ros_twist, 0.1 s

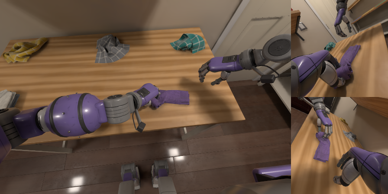R 412 -301 877, -1 0 -100, 53 84 0, 29, tips 15 25 124, 21 69 125, 4 69 125, -12 70 121. L 371 -60 822, 18 -19 -97, -65 71 -26, 21, tips 15 -28 125, 21 -63 125, 4 -63 125, -12 -65 122. Base. Head -6 63. Camera 147 -6 1300, 45 -4 -89, -10 -100 0

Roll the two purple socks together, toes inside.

right_twist: {linear: {x: 0.000, y: 0.000, z: 0.000}, angular: {x: 0.00, y: 0.00, z: 0.00}}
right_gripper: {position: 0.029}
right_thumb: {thumb_x: 0.000, thumb_y: 0.000, thumb_z: 0.000}
right_index: {index_x: 0.000, index_y: 0.000, index_z: 0.000}
right_middle: {middle_x: 0.000, middle_y: 0.000, middle_z: 0.000}
right_ring: {ring_x: 0.000, ring_y: 0.000, ring_z: 0.000}
left_twist: {linear: {x: 0.000, y: 0.000, z: 0.000}, angular: {x: -0.11, y: -0.10, z: 0.00}}
left_gripper: {position: 0.015}
left_thumb: {thumb_x: 0.000, thumb_y: 0.000, thumb_z: 0.000}
left_index: {index_x: -0.002, index_y: 0.017, index_z: 0.002}
left_middle: {middle_x: 0.000, middle_y: 0.013, middle_z: 0.001}
left_ring: {ring_x: 0.000, ring_y: 0.012, ring_z: 0.003}
cmd_vel: {linear: {x: 0.000, y: 0.000}, angular: {z: 0.00}}
head: {pan: 0.00, tilt: 0.00}
